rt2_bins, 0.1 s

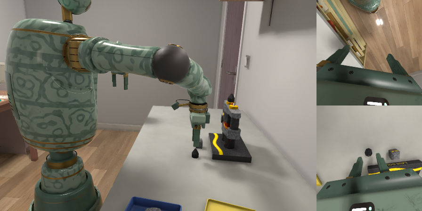R 419 -394 67, 1 0 -100, 61 80 0, 40. L 382 220 183, 0 0 -100, -15 99 0, 110. Base. Camera -146 -972 422, 54 80 -26, 83 -55 2

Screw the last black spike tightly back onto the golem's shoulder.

0 128 128 116 128 128 129 162 128 128 128 128 128 128 0 128 128 128
